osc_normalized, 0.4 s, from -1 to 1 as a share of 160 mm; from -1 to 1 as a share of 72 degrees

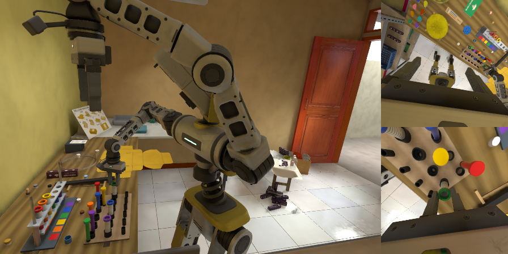R 266 -447 88, 0 -1 -100, 69 -72 0, 29. L 440 78 611, 0 0 -100, 0 -100 0, 110. Base. Camera 517 573 693, -55 -79 -27, -83 56 7

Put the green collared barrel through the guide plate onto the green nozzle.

[0.026, 0.002, 0.377, 0.000, 0.000, 0.000, 0.66, 0.000, 0.000, 0.000, 0.000, 0.000, 0.000, -1.00, 0.000, 0.000, 0.000]
